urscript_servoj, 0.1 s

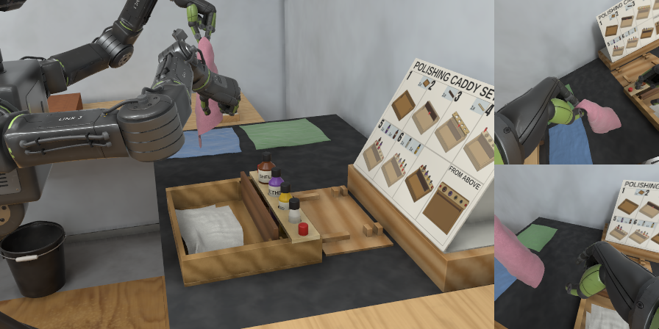R joints 96 26 -82 105 65 -62 96, 504 69 237, -3 58 -82, 100 4 -1, 29, tips 15 16 125, 15 77 126, 6 44 74, -10 40 66, -22 39 60. L joints 95 50 -46 94 -102 104 -138, 502 264 372, -1 -21 -98, -100 0 1, 0, tips 15 -38 125, 17 -52 126, 6 -45 63, -10 -43 56, -22 -42 51. Torso joints 371. Base. Camera 332 -1124 591, 18 91 -39, 98 -21 -5
servoj([1.6723, 0.4578, -1.4274, 1.8325, 1.1258, -1.0811, 1.6722]) # right
rq_move(178) # right
set_thumb([0.015, 0.016, 0.125]) # right
set_index([0.015, 0.077, 0.126]) # right
set_middle([0.006, 0.044, 0.074]) # right
set_ring([-0.010, 0.040, 0.066]) # right
set_little([-0.022, 0.039, 0.060]) # right
servoj([1.6645, 0.8672, -0.7974, 1.6324, -1.7784, 1.8087, -2.4033]) # left
rq_move(255) # left
set_thumb([0.015, -0.038, 0.125]) # left
set_index([0.017, -0.052, 0.126]) # left
set_middle([0.006, -0.045, 0.063]) # left
set_ring([-0.010, -0.043, 0.056]) # left
set_little([-0.022, -0.042, 0.051]) # left
set_torso([0.371])
set_base([0.000, 0.000, 0.0000])

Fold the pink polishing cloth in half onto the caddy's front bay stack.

rq_move(179) # right
set_thumb([0.015, 0.017, 0.125]) # right
set_index([0.014, 0.077, 0.126]) # right
set_little([-0.021, 0.039, 0.060]) # right
set_thumb([0.016, -0.052, 0.120]) # left
set_index([0.019, -0.039, 0.121]) # left
set_middle([0.006, -0.045, 0.062]) # left
set_little([-0.021, -0.041, 0.051]) # left
set_base([0.000, 0.000, -0.0001])
